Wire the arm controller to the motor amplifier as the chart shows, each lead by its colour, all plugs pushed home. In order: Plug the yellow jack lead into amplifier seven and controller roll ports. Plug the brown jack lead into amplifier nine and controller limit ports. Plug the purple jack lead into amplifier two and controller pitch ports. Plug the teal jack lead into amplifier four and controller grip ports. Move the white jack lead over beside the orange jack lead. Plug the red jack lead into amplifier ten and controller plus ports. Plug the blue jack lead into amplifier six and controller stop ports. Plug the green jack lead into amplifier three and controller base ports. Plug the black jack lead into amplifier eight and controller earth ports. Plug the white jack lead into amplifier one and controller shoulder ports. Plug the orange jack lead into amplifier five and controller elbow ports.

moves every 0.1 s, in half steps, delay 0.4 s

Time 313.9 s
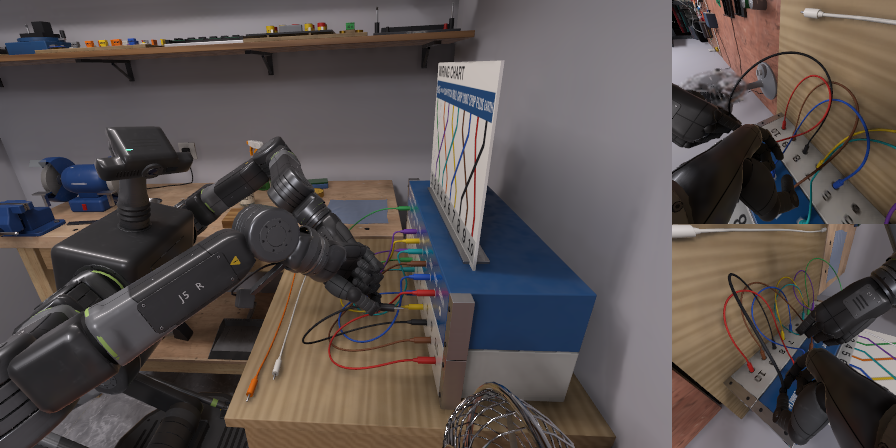C524 R515584361577556470514531594002t518535606i518557608m507546563r489543555l478542550e416568311 L513590403580555525494465594012t518473607i517434608m507456574r490460566l478461560e456554487

R502500509 L486482615497480500500e471492586
R502500509500496500500 L486482615497480500500e467494581
R502498511500496500500 L486484618499478498500e465500581
R502500511500496500500 L486486618497478500500e465508581
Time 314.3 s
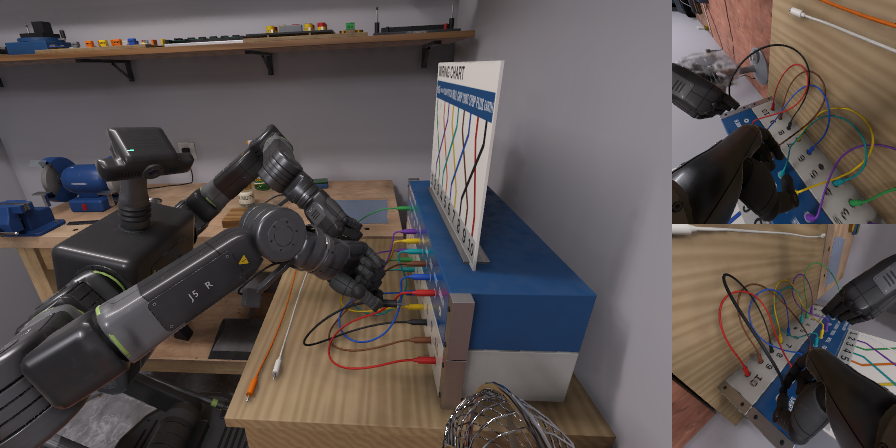C524 R516584364578556473511531595002t518535606i518557608m507546563r489543555l478542550e418569312 L508585424576555536482465592012t518473607i517434608m507456574r490460566l478461560e451548501

R504500510500496500500 L488484617498480501500e462512578
R504498510499496498500 L486482615498480501500e458514576
R504498510 L485484617497480500500e458520574
R507500508502496499500 L487484607499482498500e460522567
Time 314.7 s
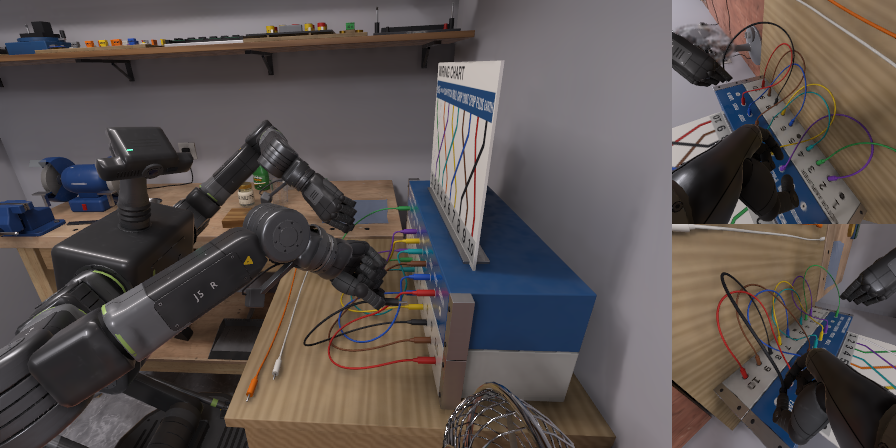C524 R517585365578557475509531595002t518535606i518557608m507546563r489543555l478542550e419569313 L505582447571555545469467589012t518473607i517434608m507456574r490460566l478461560e444547519

R515506505507498499500 L489486591499484498500e465518551
R527516500513498499500 L492492560500488500500
R540522497518498500500 L497494530
R540522494520498499500 L498496510
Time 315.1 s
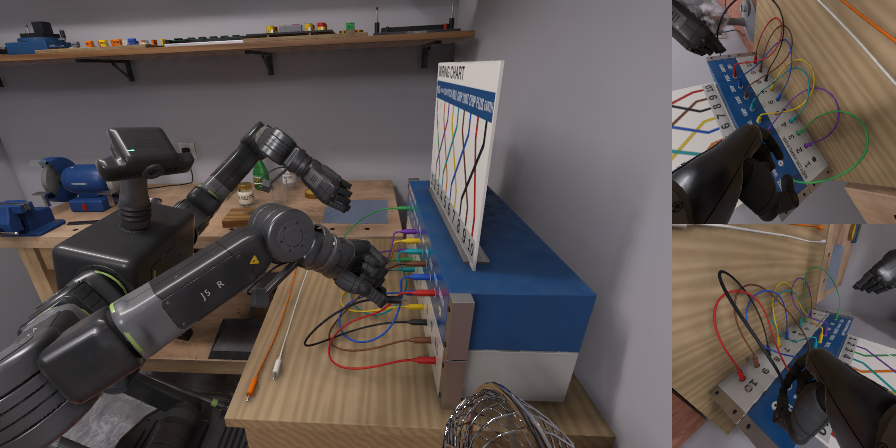C524 R518585367579556476507531595002t518535606i518557608m507546563r489543555l478542550e420569314 L502579470564556553457469585012t518473607i517434608m507456574r490460566l478461560e435550535

R531518497516500497500
R516508500509500498500
R504500502504500499500
L497498503
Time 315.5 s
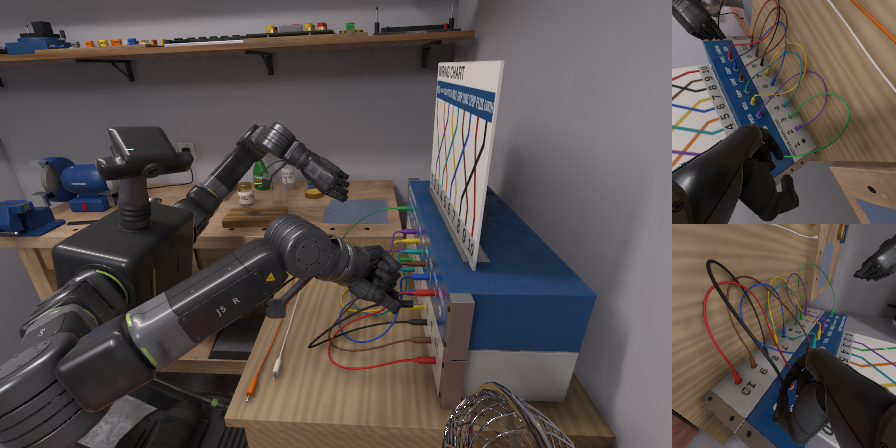C524 R525589367580558483505522598002t518535606i518557608m507546563r489543555l478542550e423572314 L501578481561556557452469582012t518473607i517434608m507456574r490460566l478461560e430553543

hold
hold
hold
R497498500
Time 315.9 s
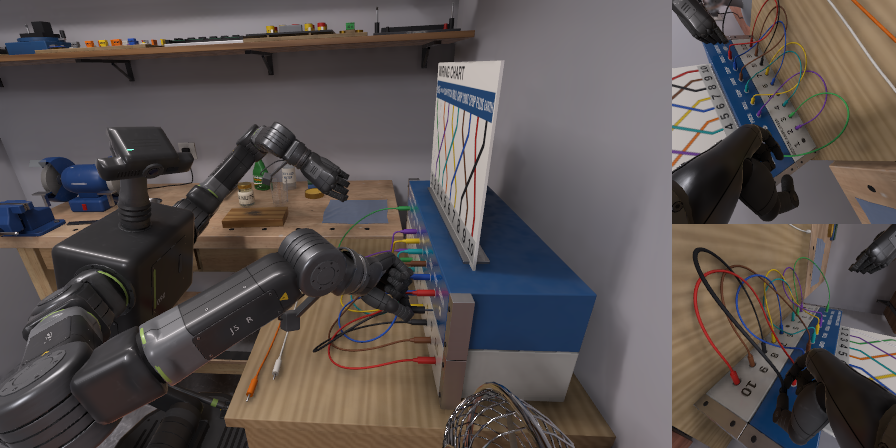C524 R528591367580558487505516599002t518535606i518557608m507546563r489543555l478542550e425575315 L501577481561556557452469582012t518473607i517434608m507456574r490460566l478461560e430553543

Rt499507496i502492495
R496498498
hold
hold
hold
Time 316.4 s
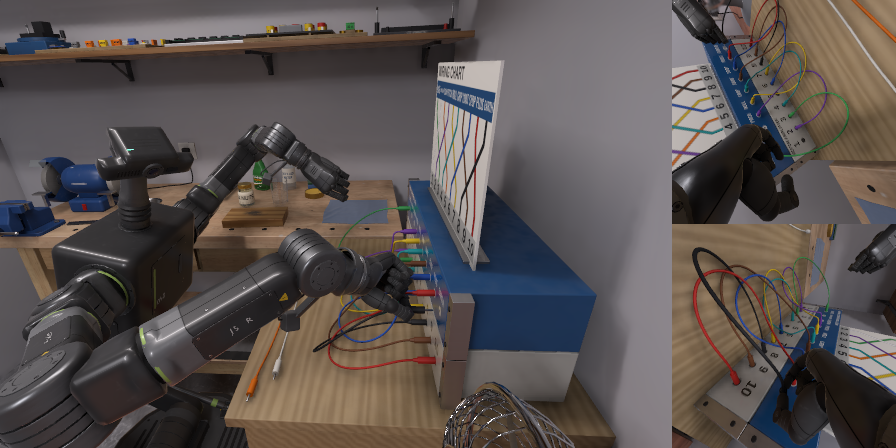C524 R528591367580558487505516599002t518535606i518557608m507546563r489543555l478542550e425575315 L501578481561556557452469582012t518473607i517434608m507456574r490460566l478461560e430553543

hold
R506498500500500503500
R513498499500500506500e513492512
R516498500t501506497i501493496e516490515
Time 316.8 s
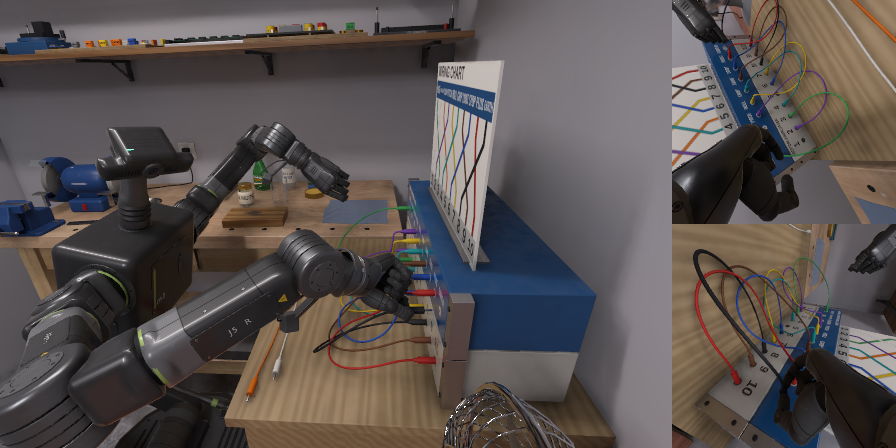C524 R528591367580558487505515599002t516535606i519557608m507546563r489543555l478542550e425575314 L501578481561556557452469582012t518473607i517434608m507456574r490460566l478461560e430553543

R513496499
R508498501t501506498
R507498499
hold
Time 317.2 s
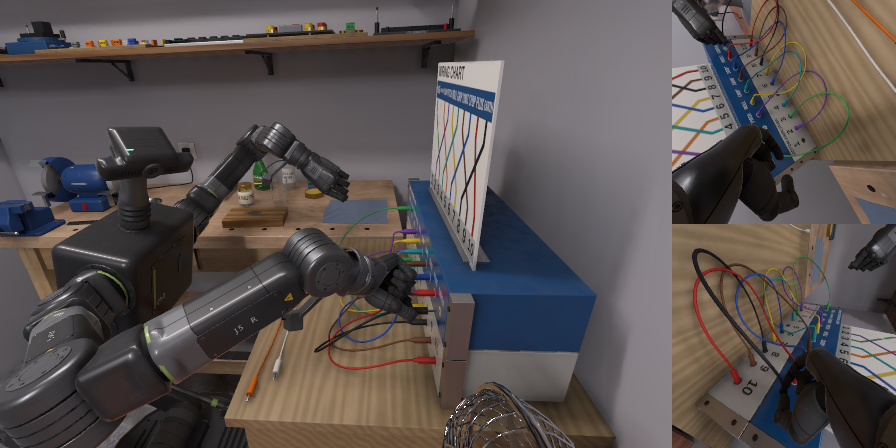C524 R530591367579560487505516599001t516535606i519557608m507546563r489543555l478542550e426575316 L501578481561556557452469582012t518473607i517434608m507456574r490460566l478461560e430553543

Rt501507497
Rt502508496i501492495
Rt502510496i501491495
Rt502511495i502489494
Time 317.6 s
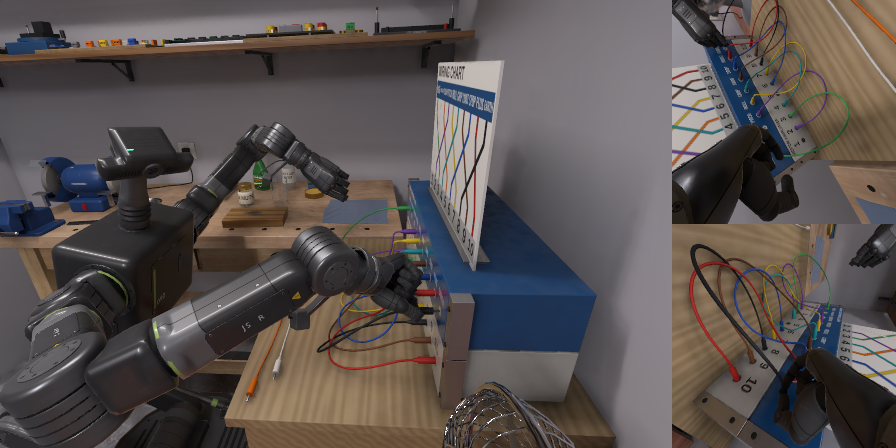C524 R532591367579560487505516599002t516535606i519557608m507546563r489543555l478542550e428574317 L501577481561556557452469582012t518473607i517434608m507456574r490460566l478461560e430553543

Rt501513493i502488493
R502498499i502487492
R503500500t501513493
Rt502513493
